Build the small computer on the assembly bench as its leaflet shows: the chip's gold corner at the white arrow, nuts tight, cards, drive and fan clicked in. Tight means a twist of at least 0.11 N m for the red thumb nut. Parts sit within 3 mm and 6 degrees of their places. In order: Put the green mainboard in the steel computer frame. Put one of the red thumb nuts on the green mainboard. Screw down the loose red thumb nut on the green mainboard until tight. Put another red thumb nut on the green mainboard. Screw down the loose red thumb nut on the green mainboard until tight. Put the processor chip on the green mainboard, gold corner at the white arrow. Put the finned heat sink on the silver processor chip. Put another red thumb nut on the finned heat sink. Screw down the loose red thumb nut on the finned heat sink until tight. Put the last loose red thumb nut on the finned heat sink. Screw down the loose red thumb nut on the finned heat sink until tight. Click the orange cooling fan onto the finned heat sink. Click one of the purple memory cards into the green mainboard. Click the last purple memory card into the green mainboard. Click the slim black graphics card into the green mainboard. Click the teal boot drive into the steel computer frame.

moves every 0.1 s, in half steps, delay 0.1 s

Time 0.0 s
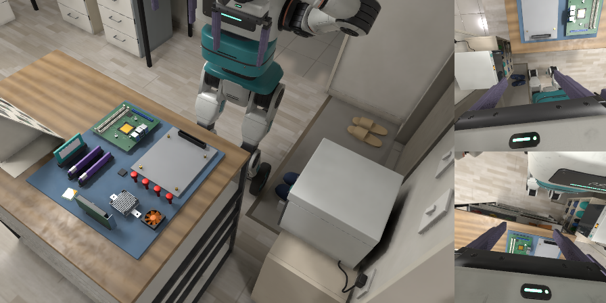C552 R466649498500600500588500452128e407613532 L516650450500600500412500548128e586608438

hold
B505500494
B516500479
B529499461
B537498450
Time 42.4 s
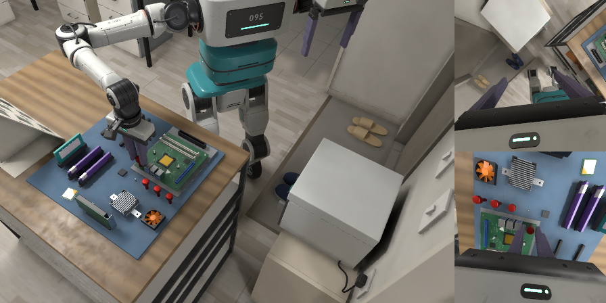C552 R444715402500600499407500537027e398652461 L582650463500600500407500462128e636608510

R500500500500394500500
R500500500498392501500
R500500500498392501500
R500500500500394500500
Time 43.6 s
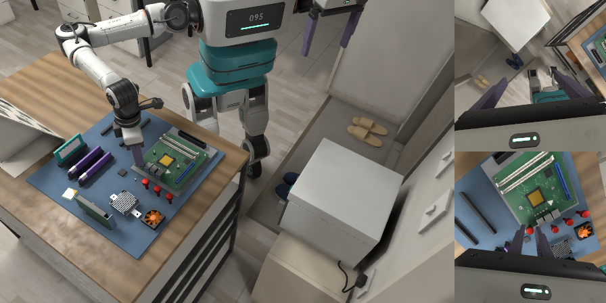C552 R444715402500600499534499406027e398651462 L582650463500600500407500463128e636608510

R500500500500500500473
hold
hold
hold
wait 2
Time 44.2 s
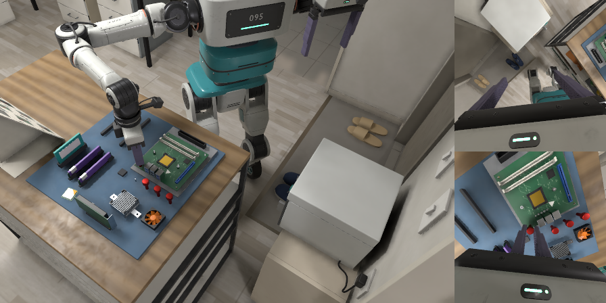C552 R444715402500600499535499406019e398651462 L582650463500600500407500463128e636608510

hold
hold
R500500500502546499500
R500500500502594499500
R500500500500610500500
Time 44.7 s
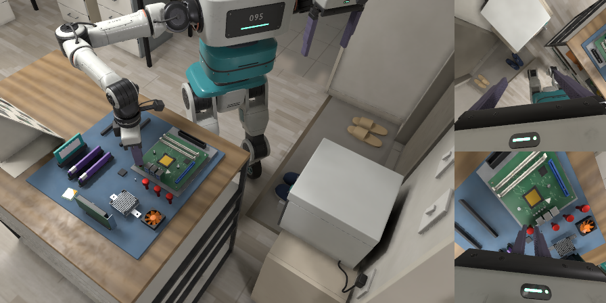C552 R444715402501600500512500401018e398651461 L582650463500600500407500462128e636608510

R500500500500610500500
R500500500502610499500
R500500500502610499500
R500500500502610499500
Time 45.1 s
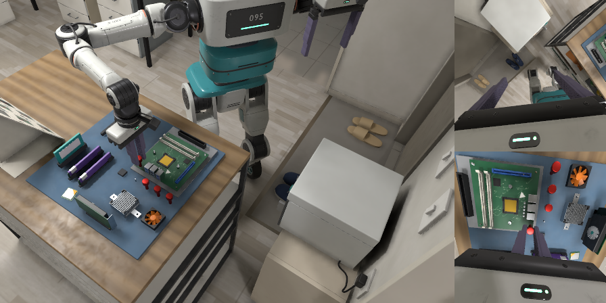C552 R444715402500600500434500425018e398652461 L582650463500600500407500462128e636608510

R500500500502610499500
R500500500500610500500
R500500500499610498500
R500500500499610498500
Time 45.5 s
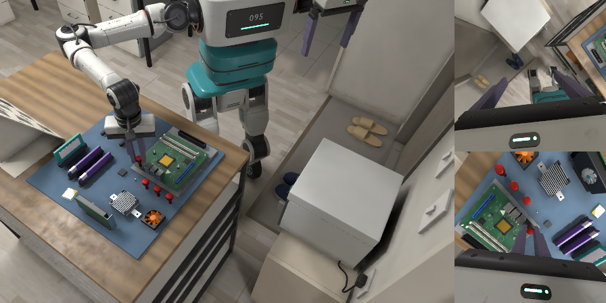C552 R444715402500600500400500499018e398652461 L582650463500600500407500463128e636608510

R500500500502610499500
R500500500502610499500
R500500500500610500500
R500500500500610500500
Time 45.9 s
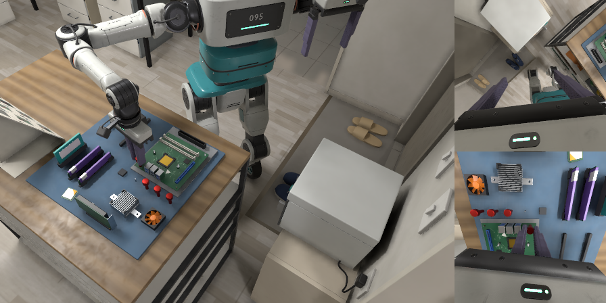C552 R444715402500600500432500573018e398652461 L582650463500600500407500463128e636608510

R500500500500610500500
R500500500500612500500
R500500500499604498500
R502500499499566498500
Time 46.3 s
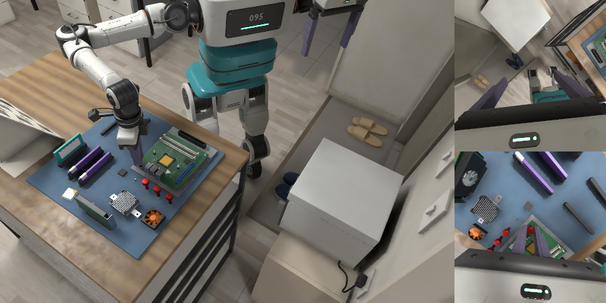C552 R444715402500600500498500600019e398652461 L582650463500600500407500463128e636608510

hold
hold
R500500500
hold
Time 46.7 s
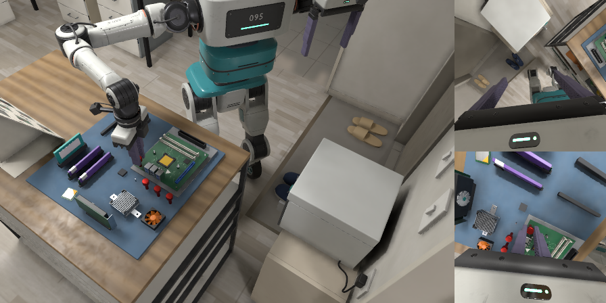C552 R444715402500600499527501596018e398652461 L582650463500600500407500463128e636608510

hold
R500500500500502500514
R500500500500502500510
hold
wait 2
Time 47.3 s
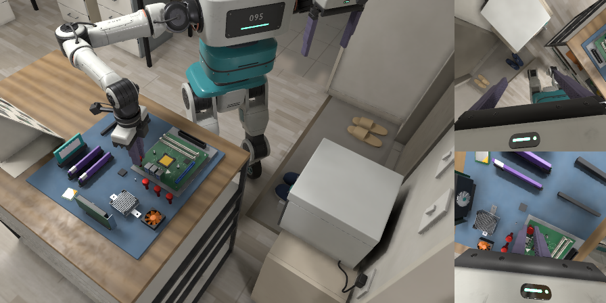C552 R444715402500600499527501596024e398651462 L582650463500600500407500462128e636608510

hold
hold
hold
R500476500
R503456496500496500504
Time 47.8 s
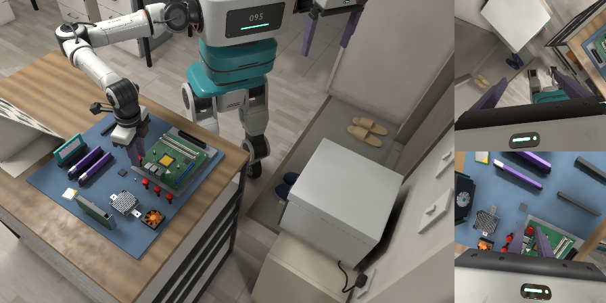C552 R444714402500600500527500596028e398651462 L582650463500600500407500463128e636608510

R517460481500474500500e518530467
R531476465501452502500
R540490453501440502500
R542500452500436500500e550540441
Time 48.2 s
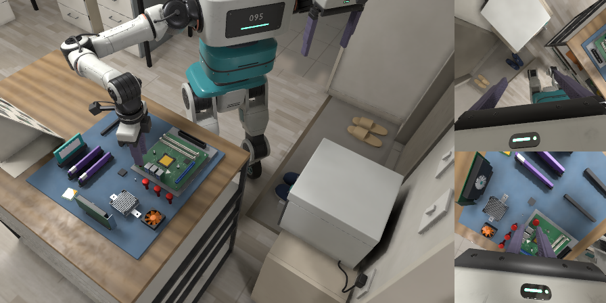C552 R449706397500600500503500600032e402658455 L582650463500600500407500462128e636608510

R543500454500436500500e545512448
R543500454498436501500e544500451
R542500452498436501500e540494457
R541500450498436501500e543492458
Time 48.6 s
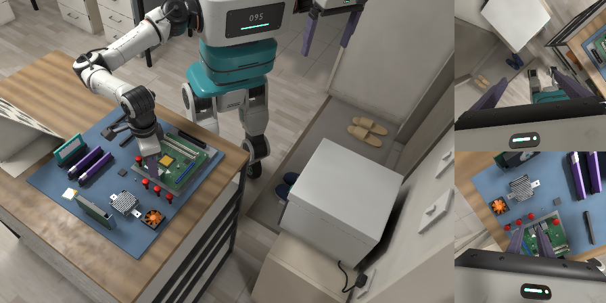C552 R459707386500600501455499589032e413663443 L582650463500600500407500462128e636608510

R541500450497436499500e544488460
R541502455497436499500e543492465
R536512457497444499500e539498472
R529524466498456501500
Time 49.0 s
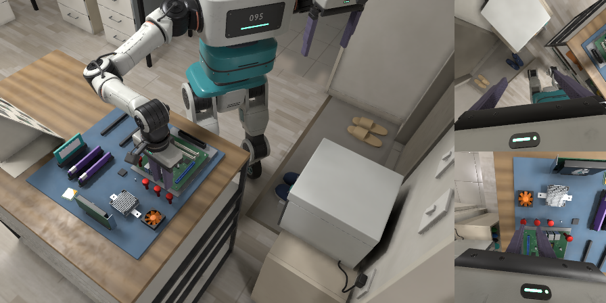C552 R467707376500600500419500558032e423661434 L582650463500600500407500463128e636608510

R516532480498474501500
R503532494
R500520500
hold
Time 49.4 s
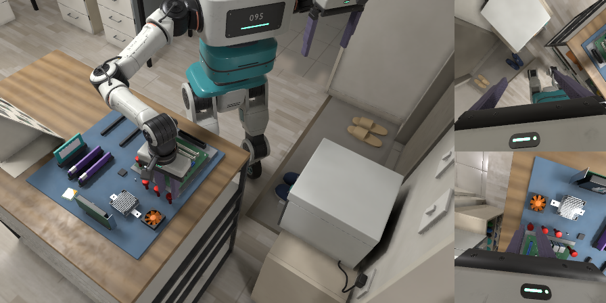C552 R470713372499600500410500544032e427662431 L582650463500600500407500463128e636608510

hold
hold
hold
R499512503502500499500
R499524503
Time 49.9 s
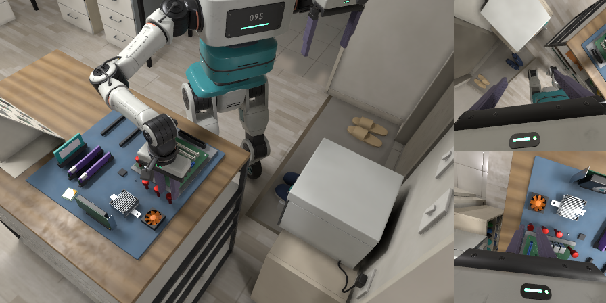C552 R470714372500600500411500545032e427663431 L582650463500600500407500462128e636608510

R500528500
R500524500
R500514500
R500504500499502498500
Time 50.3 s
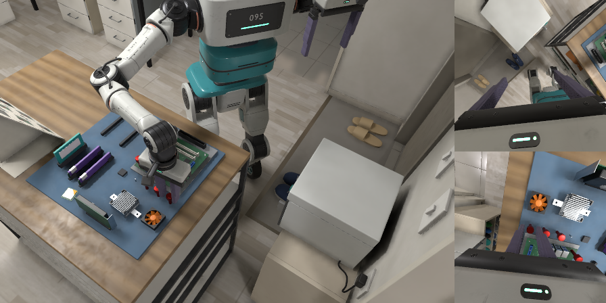C552 R470719373500600501411500545032e427665432 L582650463500600500407500462128e636608510

hold
R500498500500500500468
hold
R500500500
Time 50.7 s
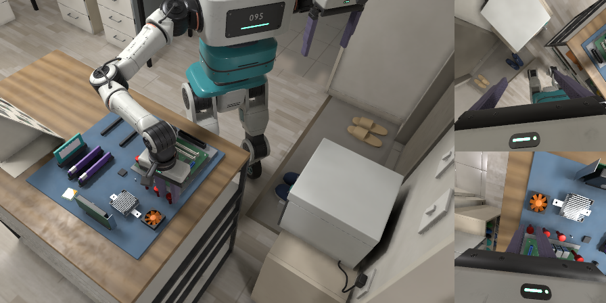C552 R470719373500600500411500545032e426665432 L582650463500600500407500462128e636608510

hold
hold
hold
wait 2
R500478500
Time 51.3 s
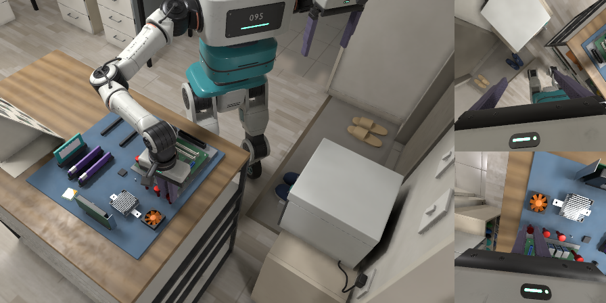C552 R470719373500600500411500545018e426665432 L582650463500600500407500462128e636608510

R501458502500494500500
R508454510500468500500
R513462520500440500500
R515476528500420500500
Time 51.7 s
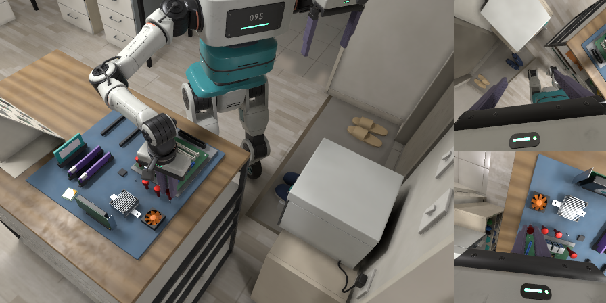C552 R471713374501600500407501535018e426662432 L582650463500600500407500462128e636608510

R517488532500410500500
R517492532500408500500
R517494532500408500500
R517494532500408500500
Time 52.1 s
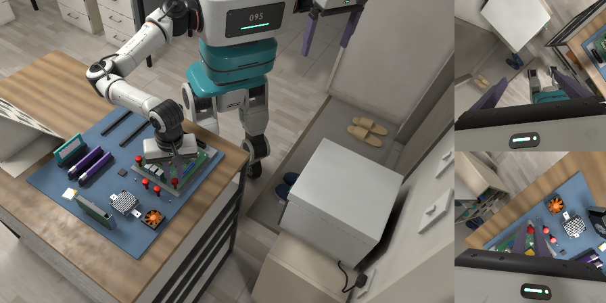C552 R475709380500600500404500471018e424661433 L582650463500600500407500463128e636608510

R517494532500408500500
R519494531502406499500
R519496531503406501500
R519496531501408502500
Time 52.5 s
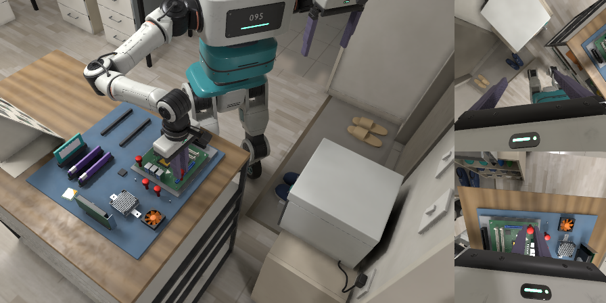C552 R479707387501600500446500416018e423660434 L582650463500600500407500463128e636608510

R519494531500408500500
R517494532502408499500
R517496532502408499500
R517496532500406500500
